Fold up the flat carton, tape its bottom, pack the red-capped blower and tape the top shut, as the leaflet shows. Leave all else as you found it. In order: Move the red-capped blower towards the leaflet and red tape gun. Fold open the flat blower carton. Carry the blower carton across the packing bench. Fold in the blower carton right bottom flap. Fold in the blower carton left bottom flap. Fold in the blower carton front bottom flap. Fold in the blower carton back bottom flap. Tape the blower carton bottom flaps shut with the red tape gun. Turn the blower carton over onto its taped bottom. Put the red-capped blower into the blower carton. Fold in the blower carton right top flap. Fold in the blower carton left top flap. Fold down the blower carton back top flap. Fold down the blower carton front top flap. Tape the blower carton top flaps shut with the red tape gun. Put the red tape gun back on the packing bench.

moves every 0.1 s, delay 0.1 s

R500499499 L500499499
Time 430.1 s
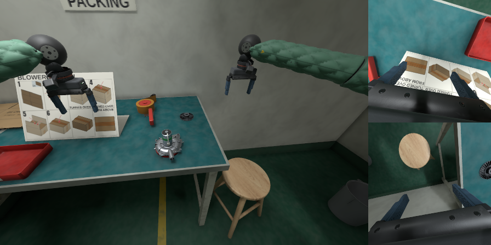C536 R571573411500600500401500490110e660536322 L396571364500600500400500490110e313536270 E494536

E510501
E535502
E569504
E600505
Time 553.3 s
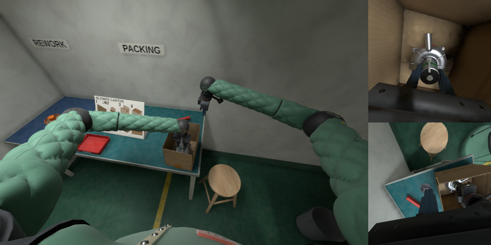C546 R533649407500600500472500404000e633593328 L497701379500600500404500527040e383602347 E505546

hold
hold
hold
L500487499
L500465499e497485505
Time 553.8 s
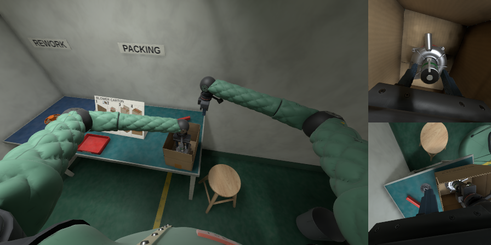C546 R533649407500600500472500404000e633593328 L497701380500600500404500527060e383602347 E505546

L500447499e494476507
L499442499e494474507
L500443499e495476506
L500442499e496475506
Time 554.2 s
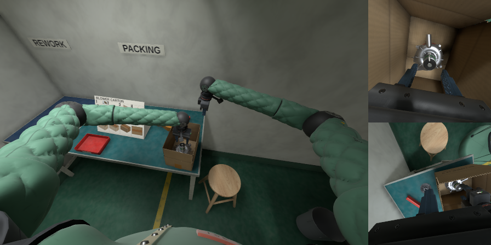C546 R533649407500600500472500404000e633593328 L497684380500600500404500527060e379593349 E505546

L503446494500500501460e500477507
L508451487502499502460e506480509
L512462475506497504460
L513474462510495507460
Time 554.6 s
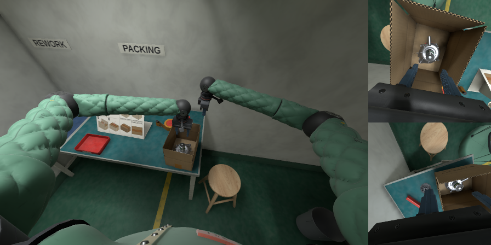C546 R533649407500600500472500404000e633593328 L498664378499600501404499527057e378583351 E505546

R490502501 L513483452513493508476
R472509506 L514488449515493508500e531501514
R456515511 L515492449515494507500e536504515
R450517513 L516497450515496505500e541509514
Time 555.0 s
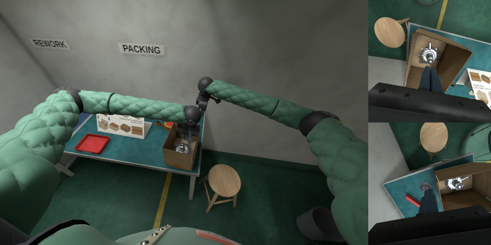C546 R530650408500600500472500404000e628595331 L503654363490598516403487519003e385581356 E505546

R461514510500500500500 L515506451515498503500e541515511
R480506503 L515515452515501502500
L511526459515504500500
L504537467515507497500
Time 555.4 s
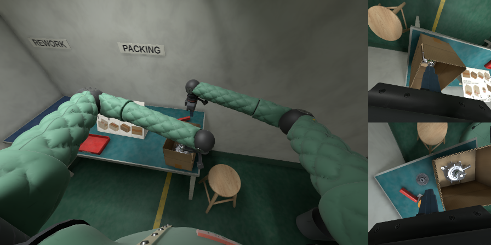C546 R514657413501600499472500404000e615598337 L510656340483591539403478510000e404586360 E505546

L492542480515509494500e494520492
L479539492514509492500e475511489
L466532502514509490500e456501486
L458521508513508488500e442492482
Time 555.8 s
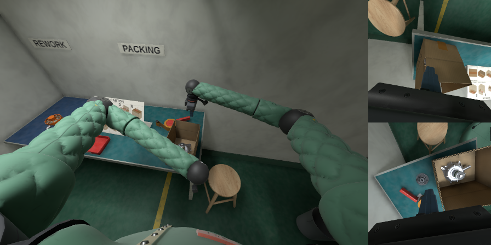C546 R513656413500600500472500404000e614598337 L507672332495581558403482516000e404596358 E505546

L453507511513508487500e432482478
R499498499 L453493511512507487500e426476473
L462489508509506489500e438477474
L481492504505503494500
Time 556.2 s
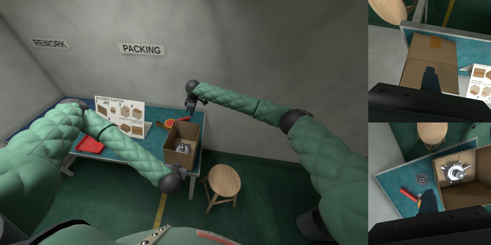C546 R514656413500600500472500404000e616598337 L490677336515568571403496525000e379591349 E505546

hold
hold
hold
hold
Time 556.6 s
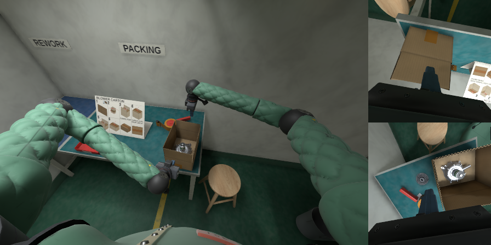C546 R514656413500600500472500404000e616598337 L485675338521564574404500527000e371588346 E505546

hold
R498497497
hold
hold
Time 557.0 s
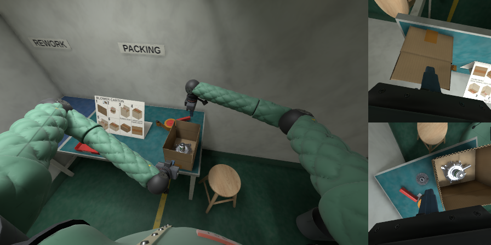C546 R513656413500600500472500404000e615598337 L485675338521564574404500527000e370588345 E505546

hold
R502513498 L505499506e495503496
R502527497500499500500 L507499513e491508491
R500535494 L507499517500499500500
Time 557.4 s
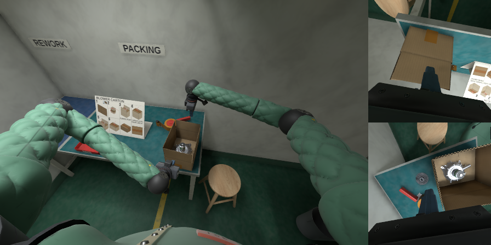C546 R513658413500600500472500404000e615599337 L485675339521564574404500527000e370589345 E505546

R498529491 L506499516
R497520484 L507499517
R497507480 L507499518e504492505
R495502475 L507501519e505491506
